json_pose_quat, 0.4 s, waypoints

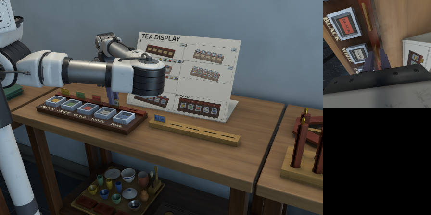R 615 25 861, 0 0 -100, 99 14 0, 19. Base. Camera -128 -781 1377, 70 54 -46, 59 -80 -4
{"arm": {"position": [0.615, 0.025, 0.861], "rotation": [0.000, -0.654, -0.756, 0.001], "gripper": 0.019}, "base": [0.000, 0.000, 0.000]}

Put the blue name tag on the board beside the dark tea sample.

{"arm": {"position": [0.617, 0.000, 0.906]}}
